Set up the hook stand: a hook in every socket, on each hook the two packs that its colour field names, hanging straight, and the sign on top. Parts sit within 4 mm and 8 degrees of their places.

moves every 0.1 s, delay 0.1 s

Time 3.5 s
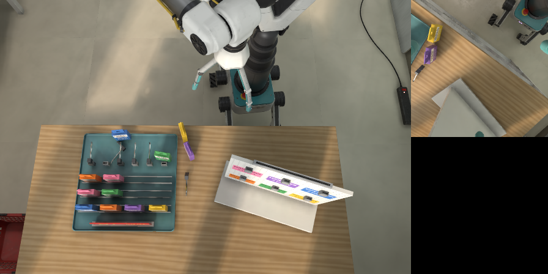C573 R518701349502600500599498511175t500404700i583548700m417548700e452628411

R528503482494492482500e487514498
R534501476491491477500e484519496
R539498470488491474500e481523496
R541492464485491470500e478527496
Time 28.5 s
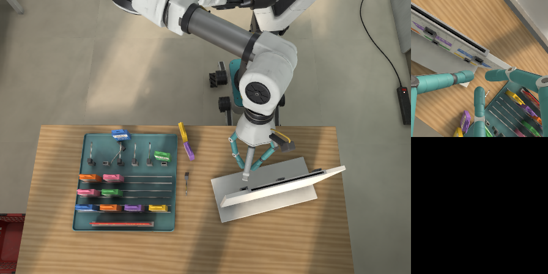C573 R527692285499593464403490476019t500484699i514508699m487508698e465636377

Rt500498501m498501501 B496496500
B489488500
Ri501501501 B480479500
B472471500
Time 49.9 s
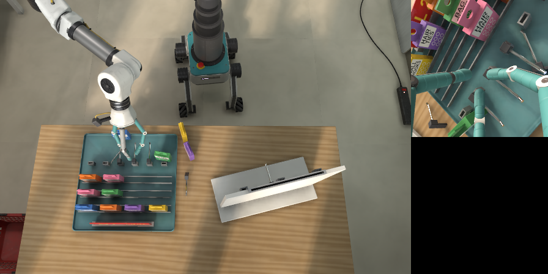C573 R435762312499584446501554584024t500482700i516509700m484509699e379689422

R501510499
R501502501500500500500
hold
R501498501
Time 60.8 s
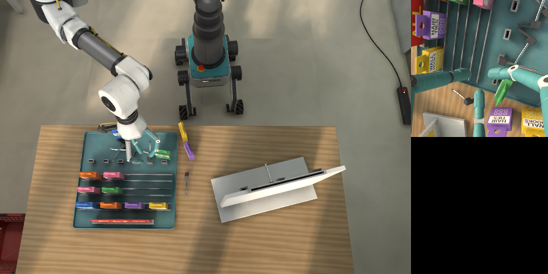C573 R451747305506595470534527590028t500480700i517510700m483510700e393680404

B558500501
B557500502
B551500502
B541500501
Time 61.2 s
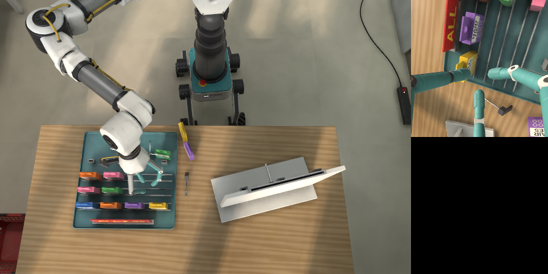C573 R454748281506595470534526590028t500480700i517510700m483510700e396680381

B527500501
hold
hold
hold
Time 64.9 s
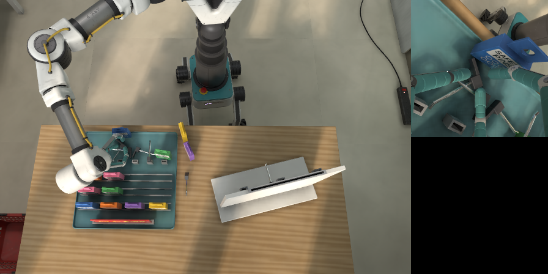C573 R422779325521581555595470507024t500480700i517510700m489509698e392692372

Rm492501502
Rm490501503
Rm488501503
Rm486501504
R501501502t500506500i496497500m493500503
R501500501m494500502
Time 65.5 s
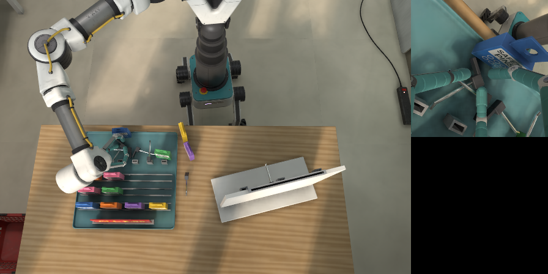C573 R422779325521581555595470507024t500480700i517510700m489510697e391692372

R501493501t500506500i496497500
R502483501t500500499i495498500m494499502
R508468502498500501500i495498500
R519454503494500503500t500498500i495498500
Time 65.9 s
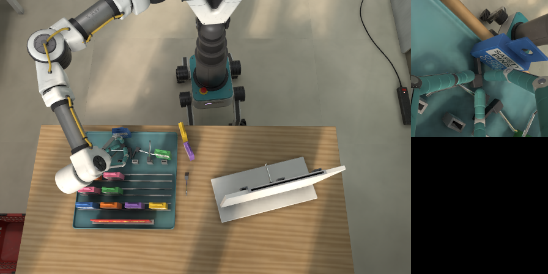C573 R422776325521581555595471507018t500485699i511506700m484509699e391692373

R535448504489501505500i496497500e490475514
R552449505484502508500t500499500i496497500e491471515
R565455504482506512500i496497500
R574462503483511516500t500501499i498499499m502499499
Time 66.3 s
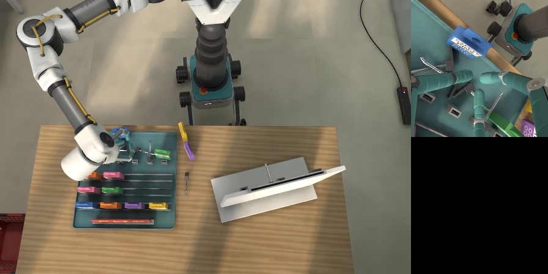C573 R434761324516589543597478509015t500483699i506503700m484509700e388684377

R578468502485517519500t500509498i491495496m511494497
R580474500486522521500t500501500i498499500m502499500e535468474
R581480499487526523500t500502501m502499501e548465467
R582487499487530524500t500502502m501499502e566464459
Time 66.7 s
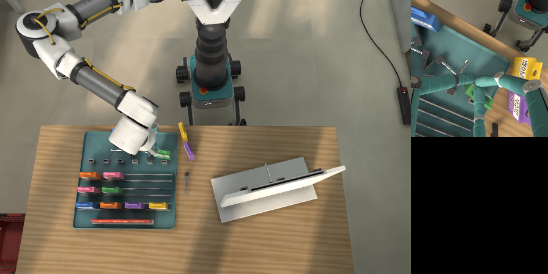C573 R459751323500597525600502492005t500487699i501500698m489506699e394674373

R583497498487532526500t500503501m503498501e581468456
R583507496486532527500t500505500m504498500e596475456
R579519493487528527500t500506499m505497499e609485459
R575532491488523526500t500506500m505497500
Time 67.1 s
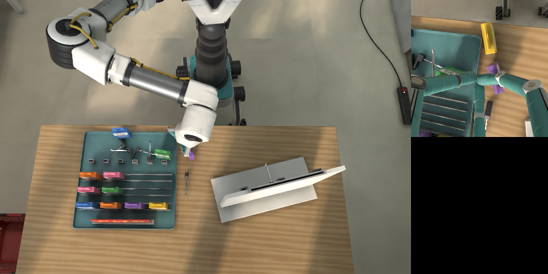C573 R488751320473595514583530452001t500492700i503502700m492504700e430661355

R568542489491517525500t500506500m505497500
R561548489492512523500t500503499i497498499m503499499
R548549491495507518500t500506497i493495497m508496496
R531547494496504512500t500506497e562539494
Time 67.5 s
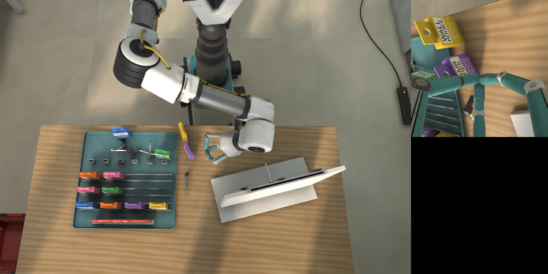C573 R506764316452587513564545437000t500494700i503503700m493504700e459666347

R515541497m508496497e534530497
R505533500
R501523501499500500500
R501512501
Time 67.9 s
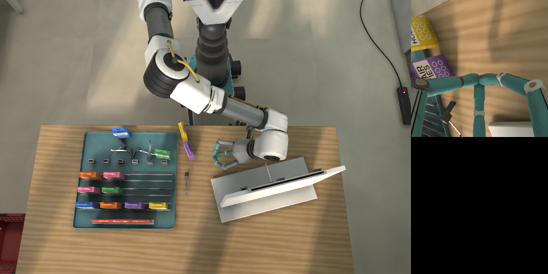C573 R511778315445583512559548435000t500494700i503503700m494503700e476677345

hold
Rm507496497
Ri494496497
hold
R501498501t500505498m506497497
R501492501t500500499i499499498m502499498
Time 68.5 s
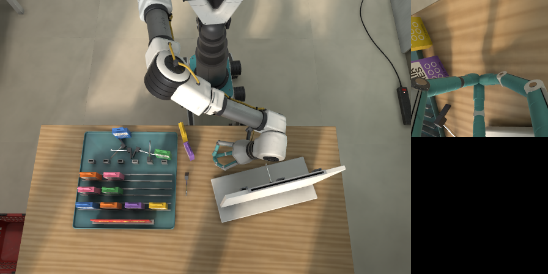C573 R511780315446583512559548435000t500494700i503503700m494503700e477679345

R500484502t500491500i508504500m494504500
R497474506t500485500i514508500m488507500
R492467512i513507501
R487462520501500499500
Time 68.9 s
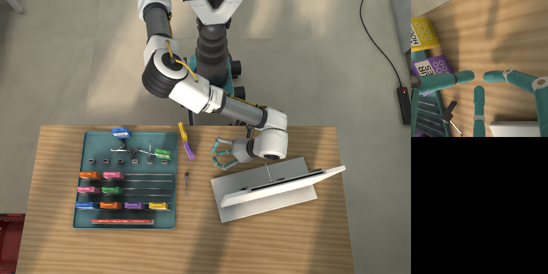C573 R510774316446583512559548435021t500482699i513509699m485508699e475677345

R483461525e472468505
R483466524501500498500m500501500e473471506
R487473520t500501500m501500500
R493484512
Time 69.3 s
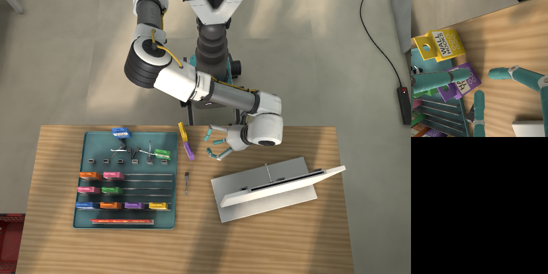C573 R505762323447584512560547435029t500479699i518511700m482510699e466666347

hold
R500497502
hold
hold
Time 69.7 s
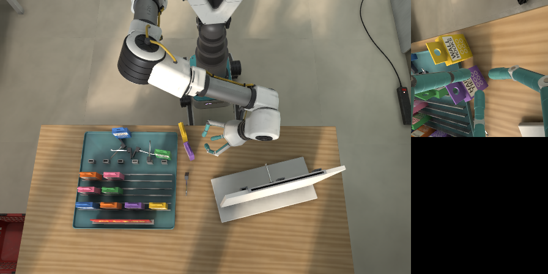C573 R504760325447584512560547435028t500480699i518511700m483510699e463663348

hold
R496497494500505498500t500502500i497498499m502499500
R490494485499511495500t500507498i491494497m509495497
R481491472499521491500t500502499i497498499m502499499
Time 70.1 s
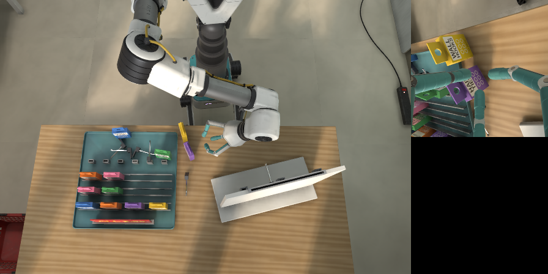C573 R503759324449585514559546434025t500481699i516510699m484509699e463663348

R475490463499530488500t500499501i502501501m498501501
R470491456501537486500
R468494454503541486500m498501501e466517498
R467499452505543487500e477524496
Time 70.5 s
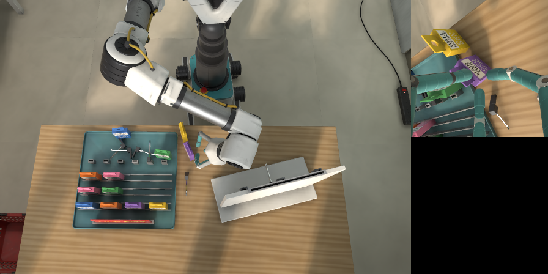C573 R496757312468590528538540416023t500482700i516509699m484509699e451665348

R467504452506542488500e487530493
R469515456505533492500e499535491
R472525463504522495500e508536492
R483531479
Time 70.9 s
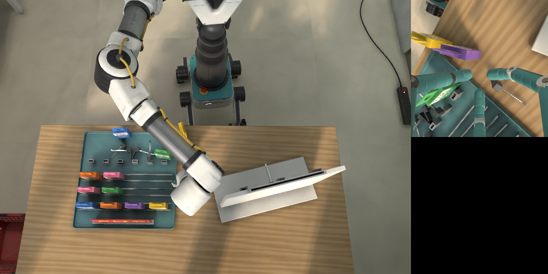C573 R486760297497590543503543410024t500482700i516509700m484509699e445674346

R493531493500504499500
R499521502
R500510504
hold
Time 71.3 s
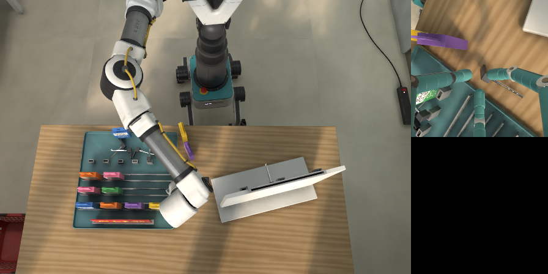C573 R483770294501590544498544410024t500482700i516509700m484509699e446682345

hold
hold
R502505502
R502512503
R503517505
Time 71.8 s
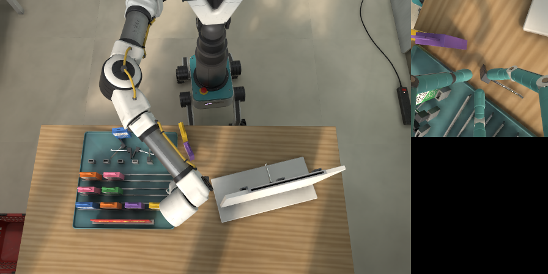C573 R483770294501590544498544410024t500482700i516509700m484509699e446682345

R502516505
R501510504
R501504503
hold
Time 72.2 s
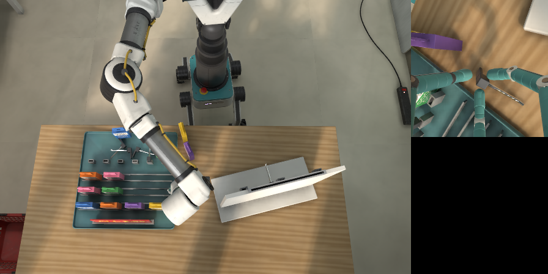C573 R484776295501590544498544410024t500482700i516509700m484509699e445685344

hold
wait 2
Rt500503500i498499500m502499500
Rt500506500i496497500m504498500
Rt500506500i496497500m504498500
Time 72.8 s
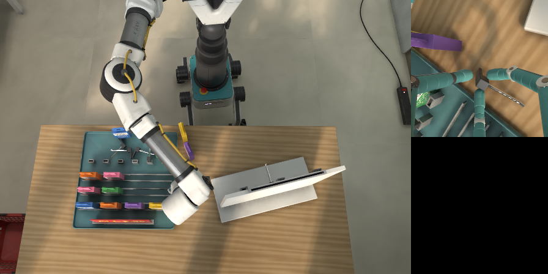C573 R484776295501590544498544410019t500485700i514508700m486508699e445685344

Rt500506500i496497500m504497500
Rt500506500i495498500m504497500
Rt500506500i499501500m500500499
Rt500503498i495498498m505498498
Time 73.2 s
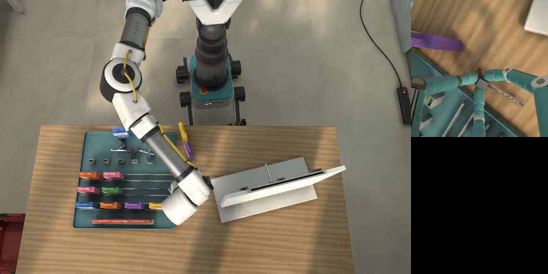C573 R484776295501590544498544410011t500491700i512506700m488506700e445685344

Rt500510496i485492494m515492494
Rt500515493i477486489m524487490
Rt500517493i474486488m526487489
R501497502t500514494i474489488m526489489
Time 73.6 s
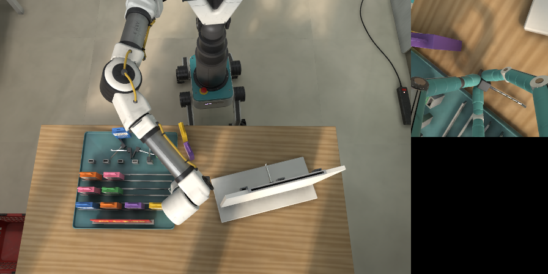C573 R484776295501590544498544410004t500496698i511503699m489503699e445685344

R501489501m526490489
R501479502t500512495i473491489
R507469505496496495500i473491488m527491488e487481505
R514466510492492488500e470474511
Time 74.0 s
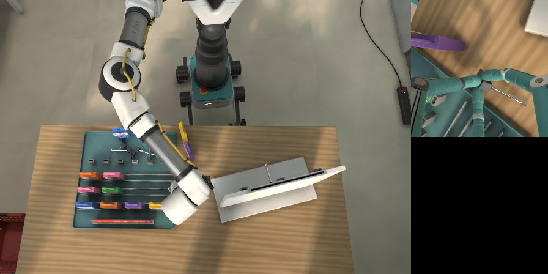C573 R484771295501590543499543410004t500497697i510503699m489504699e444682345

R523474516486486480500
R529486521481481474500i473492489m527491489
R534496524477478472500
R536499524475477472500
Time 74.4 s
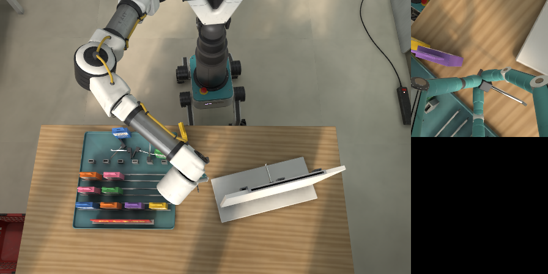C573 R493765299515594529522525406004t500498697i510503699m490504699e431676350

R537499525473477474500t500510496i473493489m527492489e446508525
R538500524471477475500e451511525
R538501525469478477500
R537502524467478479500
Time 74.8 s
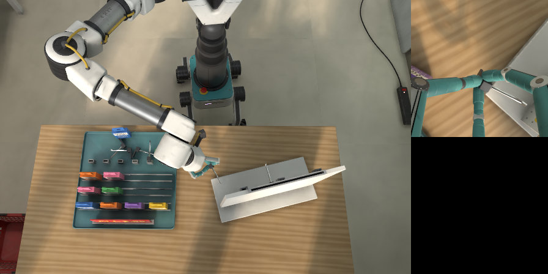C573 R506766305539592506549485414004t500498697i510504699m490504699e412677358

R537502524466479481500t500509496i472494488m528493488
R538502524465480483500
R537503525465482485500
R536503524466484487500t500508497e479558514
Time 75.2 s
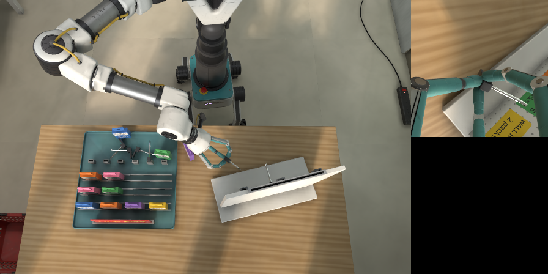C573 R521766311560577480560440447004t500498697i510504699m490505699e399687366

R529511520472488490500i471494488m528493488
R520521514480492493500
R511527507488496496500t500507498
R505527503494498497500m529493488
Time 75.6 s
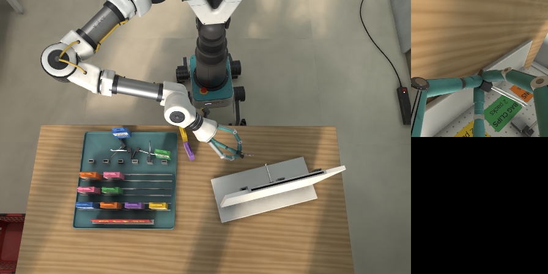C573 R530770316569566469559425471004t500498697i510504699m490505699e396702368

R502519501
hold
Rt500506498m529494488
Ri470495488
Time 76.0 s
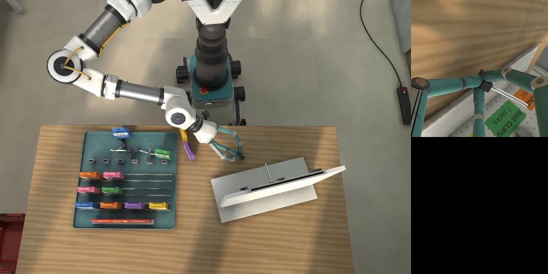C573 R530776316571563468558423474004t500498697i510504699m490505699e396711370

hold
Rt500505498
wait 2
R501500501m530494487
Rt500504498
hold
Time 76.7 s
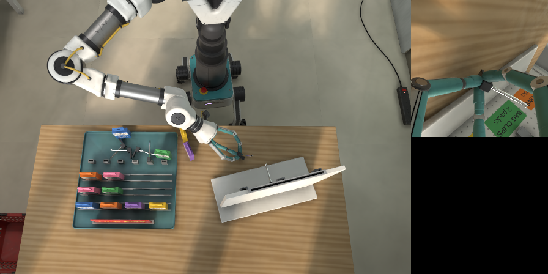C573 R530776316571563468557422474004t500498698i510505699m490505699e396711370

hold
hold
R501499501501501501500t500504499
R501500501503502503500
R501500501504502504500i470495487
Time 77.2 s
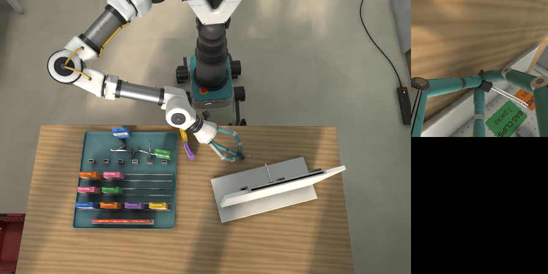C573 R530777316570564468558423473004t500498698i510505699m490505699e396711370

R502500501505502505500
R502500501504502504500
R502501501
R501502501
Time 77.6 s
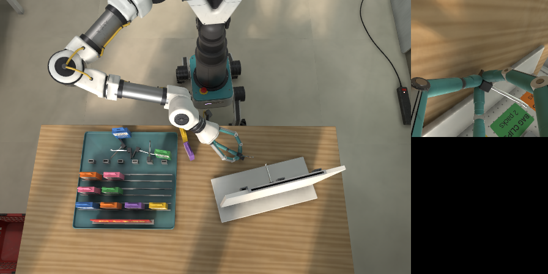C573 R530778316566569470561427467004t500498698i510505699m490505699e398708367

R500502501
hold
R501501501
R501501501
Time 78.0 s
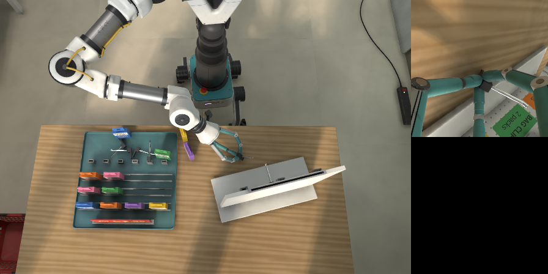C573 R530778316566569470561428467004t500498698i510505699m490505699e398708367

R501502501
hold
R501501501
R501501501
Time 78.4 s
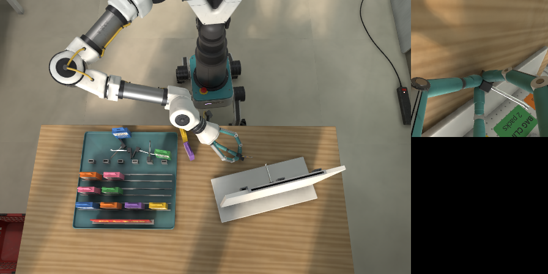C573 R530779316566569470561428467004t500498698i510505699m490505699e398709367

R501502501t500503499
R501502501
R501502501
hold
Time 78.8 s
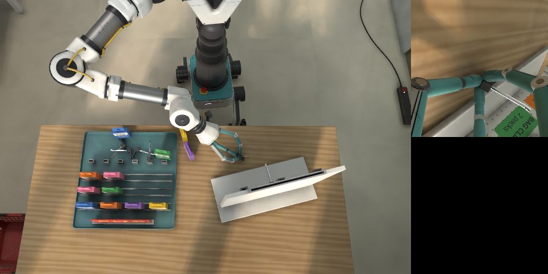C573 R530780316566569470561428467004t500497698i510505699m490506699e398709367

hold
hold
Rt500502499i481495492m519494492
R501500501500500500500t500501500i495499499m505499499
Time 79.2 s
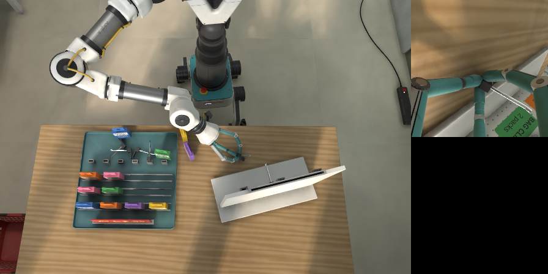C573 R530780316566569469561427467004t500497698i510505699m490506699e398709367

Rt500499500i500501500m499500500
Rt500498500i501501500m499501500
Rt500498500i501501500m499501500
Rt500497500i501501500m499501500
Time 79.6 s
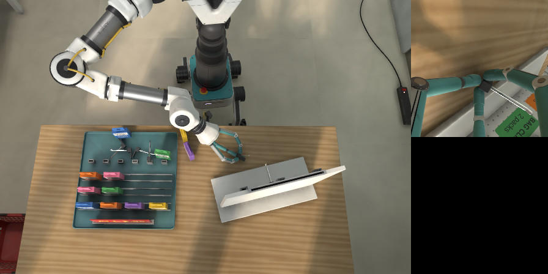C573 R530780316566569470560427467009t500495698i513506699m487507699e398710367

Rt500490501i505504500m495504500
Rt500487501i507505500m493505500
Rt500490501i505504500m495503500
Rt500495500i500501500m499500500
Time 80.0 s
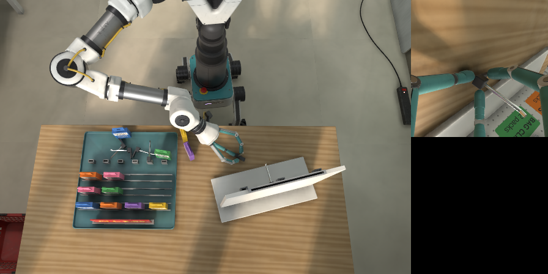C573 R530780316566569470560427467026t500484699i518510699m482511699e398710367

Rt500496501m502499500
R498500502t500495501
R497500503
R495500504t500494501
R495500504
